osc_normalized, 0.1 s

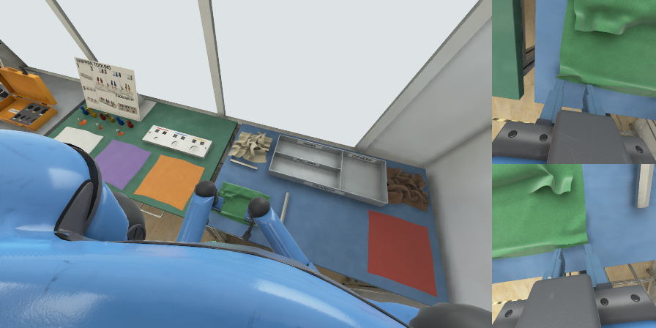R 297 35 52, 1 0 -100, -2 -100 0, 32. L 303 233 53, 1 0 -100, -2 -100 0, 32. Base. Camera 95 20 896, 49 15 -86, 29 -96 0

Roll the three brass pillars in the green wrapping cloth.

[0.000, 0.000, 0.000, 0.000, 0.000, 0.000, 0.32, -0.002, -0.002, -0.001, 0.000, 0.000, 0.000, 0.33, 0.000, 0.000, 0.000]
